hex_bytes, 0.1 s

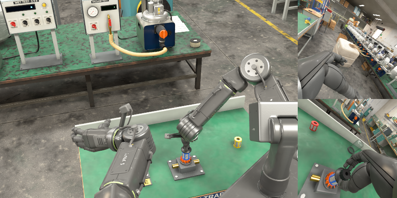R 117 933 998, 2 100 0, 11 0 99, 33, tips 13 18 104, 20 63 105, 5 63 105, -9 35 49, -18 35 45. L -182 612 746, -27 34 90, 95 -8 32, 81, tips 13 10 103, 18 -89 104, 3 -89 105, -11 -90 102, -24 -88 86. Base. Camera 1058, -2 57 82, 100 3 0

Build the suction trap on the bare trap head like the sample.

8067FB8087F281055492980080080080080080080080080080E7EA813802805812800800800800800800000800800800800800800800800800800800800800800800800800800
